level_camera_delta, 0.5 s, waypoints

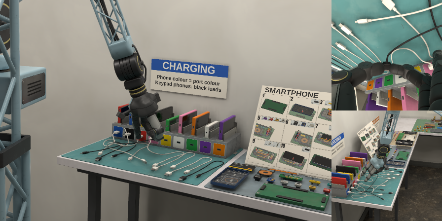R -14 425 1599, 37 92 15, -42 2 91, 8, tips 0 -17 159, 30 104 173, 0 15 161, -30 96 176. Camera 495, 1 20 98, 100 -5 0

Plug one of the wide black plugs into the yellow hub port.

R502497514498459506492t500521485i500500499m500468476r500499500
